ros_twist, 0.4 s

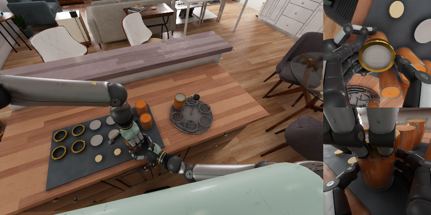R 414 69 53, 63 76 -14, 77 -64 0, 63, tips 0 -41 145, 23 40 146, 0 40 146, -23 40 146. L 420 76 116, 0 1 -100, 82 57 0, 66, tips 0 42 145, 23 -35 147, 0 -42 147, -23 -35 147. Base. Camera 127 -15 742, 58 -12 -80, -19 -98 0

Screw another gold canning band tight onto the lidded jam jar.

right_twist: {linear: {x: 0.000, y: 0.000, z: 0.000}, angular: {x: 0.00, y: 0.00, z: 0.00}}
right_gripper: {position: 0.049}
right_thumb: {thumb_x: 0.000, thumb_y: 0.000, thumb_z: 0.000}
right_index: {index_x: 0.000, index_y: 0.000, index_z: 0.000}
right_middle: {middle_x: 0.000, middle_y: 0.000, middle_z: 0.000}
right_ring: {ring_x: 0.000, ring_y: 0.000, ring_z: 0.000}
left_twist: {linear: {x: -0.001, y: 0.000, z: -0.003}, angular: {x: 0.00, y: 0.00, z: -1.69}}
left_gripper: {position: 0.051}
left_thumb: {thumb_x: 0.000, thumb_y: -0.003, thumb_z: 0.000}
left_index: {index_x: 0.000, index_y: 0.003, index_z: 0.000}
left_middle: {middle_x: 0.000, middle_y: 0.005, middle_z: 0.000}
left_ring: {ring_x: 0.000, ring_y: 0.003, ring_z: 0.000}
cmd_vel: {linear: {x: 0.000, y: 0.000}, angular: {z: 0.000}}
